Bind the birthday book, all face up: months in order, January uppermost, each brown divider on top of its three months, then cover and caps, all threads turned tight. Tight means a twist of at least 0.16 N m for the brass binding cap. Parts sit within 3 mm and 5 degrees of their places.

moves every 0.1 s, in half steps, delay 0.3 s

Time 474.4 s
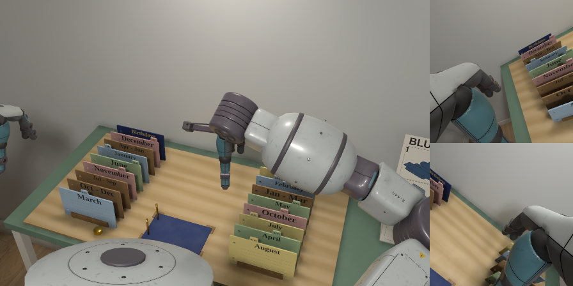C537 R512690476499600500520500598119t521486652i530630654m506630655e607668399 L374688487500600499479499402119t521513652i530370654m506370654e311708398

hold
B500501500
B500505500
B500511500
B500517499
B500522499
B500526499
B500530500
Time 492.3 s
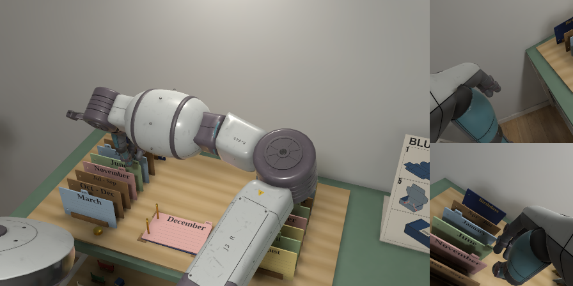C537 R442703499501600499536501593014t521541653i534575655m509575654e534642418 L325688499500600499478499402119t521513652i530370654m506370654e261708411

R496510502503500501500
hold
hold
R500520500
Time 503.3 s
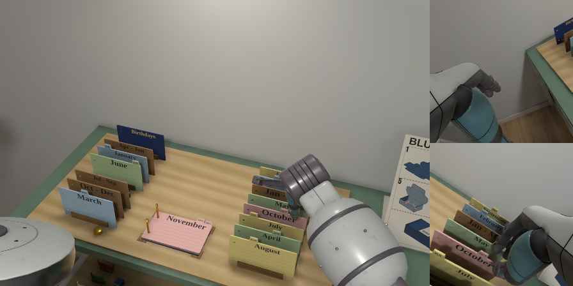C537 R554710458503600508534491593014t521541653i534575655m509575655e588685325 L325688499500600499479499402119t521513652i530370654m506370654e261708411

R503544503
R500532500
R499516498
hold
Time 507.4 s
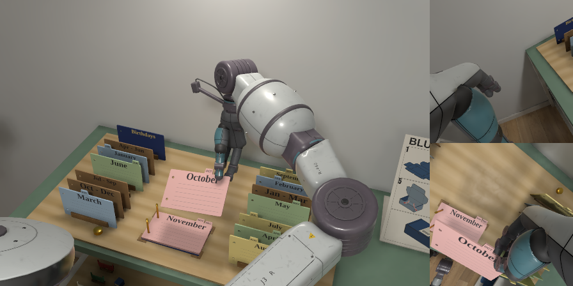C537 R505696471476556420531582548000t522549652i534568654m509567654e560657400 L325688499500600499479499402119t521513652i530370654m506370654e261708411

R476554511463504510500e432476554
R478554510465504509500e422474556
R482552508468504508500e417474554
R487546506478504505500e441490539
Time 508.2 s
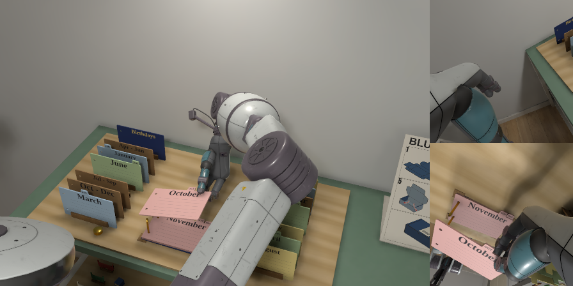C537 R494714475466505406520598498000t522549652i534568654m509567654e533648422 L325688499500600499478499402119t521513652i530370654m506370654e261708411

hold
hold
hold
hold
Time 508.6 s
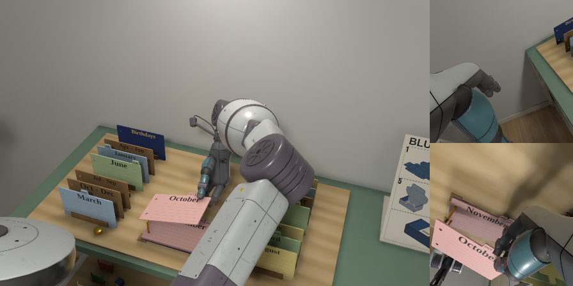C537 R494718475466503406520598496000t522549652i534568654m509567654e533650423 L325688499500600499478499402119t521513652i530370654m506370654e261708411

hold
hold
R502500499
hold
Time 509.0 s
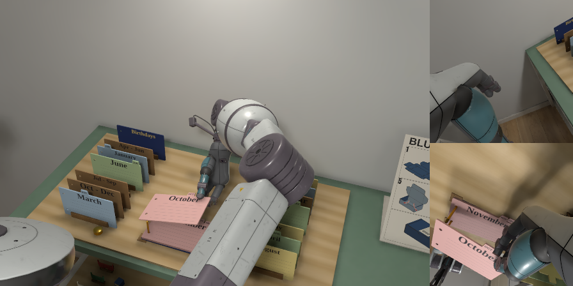C537 R494718475466504406520598497000t522549652i534568654m509567654e533650423 L325688499500600499478499402119t521513652i530370654m506370654e261708411

hold
hold
R499508498501502502500e515512494
R500518496503502503500e526520489
R503520497503502503500e522522495
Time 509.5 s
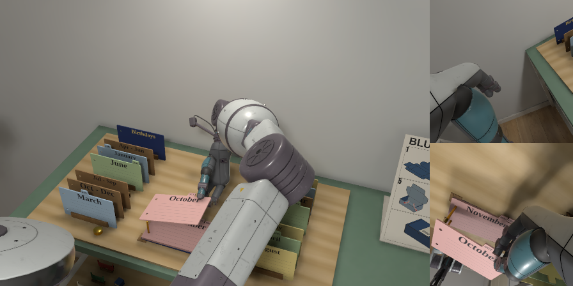C537 R494718475466504406520598497000t522549652i534568654m509567654e533650423 L325688499500600499478499402119t521513652i530370654m506370654e261708411

R502514499i498493497m500495498e515518495
R500512500e513520499
R500512500e513522499
R500514500e510522502
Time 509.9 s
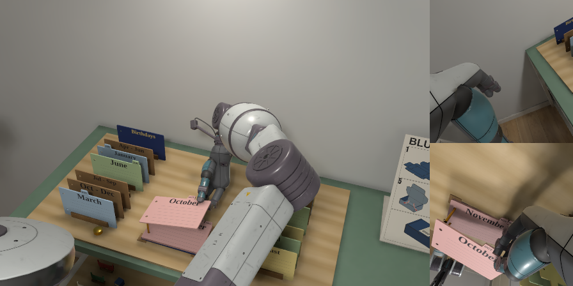C537 R494721474465505406518598498000t522549652i534568654m509567654e537653422 L325688499500600499478499402119t521513652i530370654m506370654e261708411

R500514500e511522500
R500510500
hold
hold
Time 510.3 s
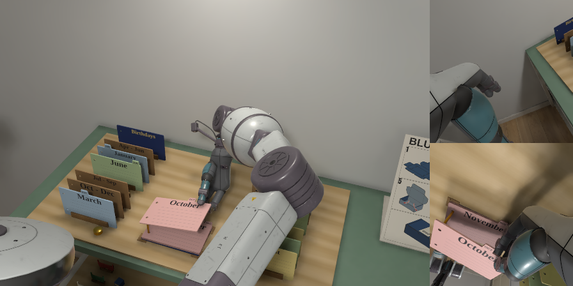C537 R494724474465505406518598498000t521549652i533567654m509567654e539658422 L325688499500600499478499402119t521513652i530370654m506370654e261708411

hold
R500514500
R500530500
R500538500
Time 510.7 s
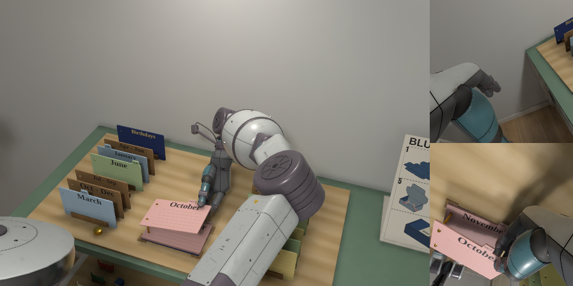C537 R494725474465505406518598498000t521549652i533567654m509567654e540660422 L325688499500600499478499402119t521513652i530370654m506370654e261708410

R500532500t501509497i499495498m499496498
R500516500t500503499i500498499m500499499e506516499
R500500500t500499500i500501500m500501500
R500492500
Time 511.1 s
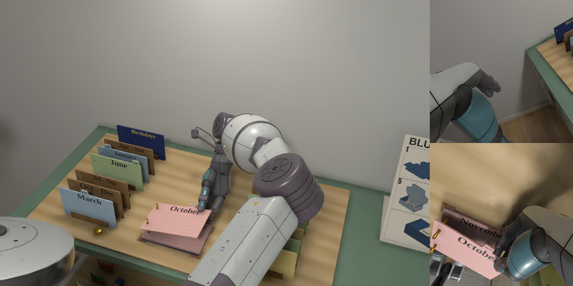C537 R494730474465505406518598498000t521549652i533567654m509567654e540662423 L325688499500600499478499402119t521513652i530370654m506370654e261708410

R500490500502500499500t500499500i500501500m500501500
R499496498514500496500t500499500m500501500
R499502494526500495500t500497500i500503500m500503500
R498504490534500494500t500496500i500504500m500504500
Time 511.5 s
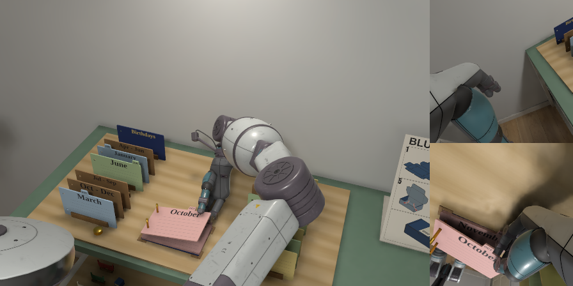C537 R494731474465505406518598498001t522547653i533569654m509569654e541664423 L325688499500600499478499402119t521513652i530370654m506370654e261708410

R498506490538500492500t500497500i500503500e548482450
R499504492538498492500t500499500e549488448
R499504494538498492500e544484447
R501502497539498494500
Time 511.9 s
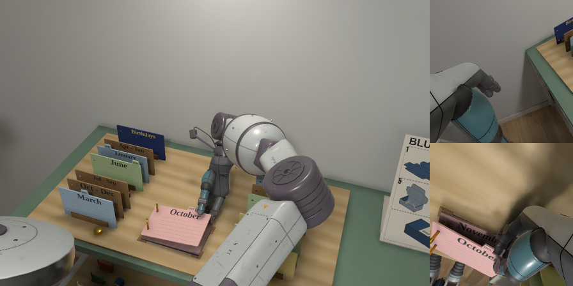C537 R494732473466520408521597514006t521545653i533571654m509571654e545660417 L325688499500600499478499402119t521513652i530370654m506370654e261708410

R502500505539498494500e541500454
R510492526539498494500
R512480541538496492500
R492446527537496490500e519488470
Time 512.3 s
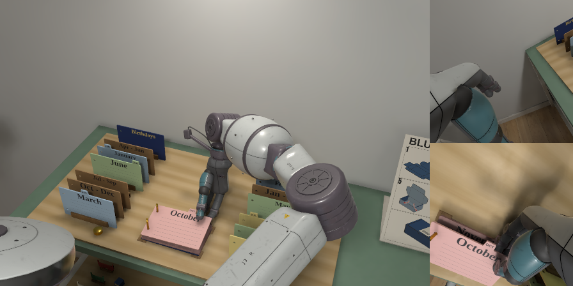C537 R494734473469547417526588540009t521543653i533573654m509573654e555656407 L325688499500600499478499402119t521513652i530370654m506370654e261708410

R469414503536498488500t500499500i500501500m500501500e521480462
R455398487538498487500t500498500e519480463
R450398485537498486500i500502500m500502500e515490474
R439416490536498486500e504498494
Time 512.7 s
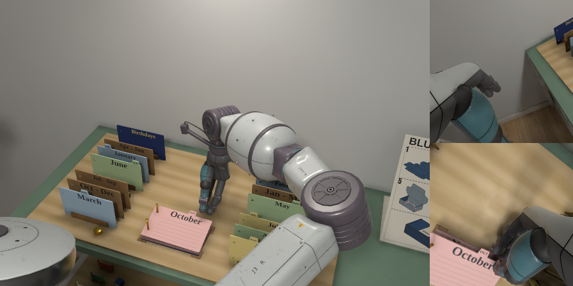C537 R495730480474570433529572563009t521544653i533573654m509573654e560655400 L325688499500600499478499402119t521513652i530370654m506370654e261708411

R421438496534496487500e492500512
R403462497532496488500e475490528
R390480499532498488500e461478539
R385488498532498488500e454482549
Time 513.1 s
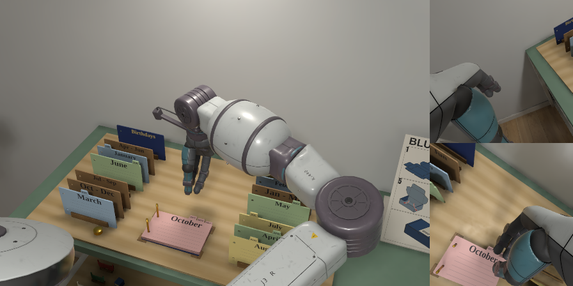C537 R485710478483588455535548581012t521542653i533574654m509575654e562653395 L325688498500600499478500402119t521513652i530370654m506370654e261708410

R385490498532498488500e445490559
R388494499531498491500
R389496501531498491500
R397506504528498490500e423470554
